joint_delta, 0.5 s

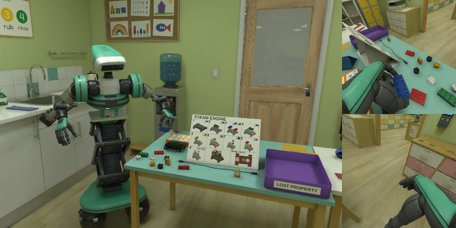R joints -4 45 17 132 43 -75 53, 461 -305 155, 18 39 -90, 90 -43 -1, 96, tips 15 -12 123, 21 106 124, 4 106 125, -13 107 122, -28 104 102. L joints 3 56 4 131 40 -71 68, 483 276 158, 20 -38 -90, -89 -45 -1, 37, tips 15 -12 124, 13 -84 125, 6 -45 63, -10 -42 56, -22 -41 51. Torso joints 218. Base. Camera 2024 -366 655, -89 40 -23, 41 91 1

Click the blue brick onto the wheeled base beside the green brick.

R503503488503485497508500 L377496622517549534435485t501458487i506544487m500501501r500500500l500499500 B500500500
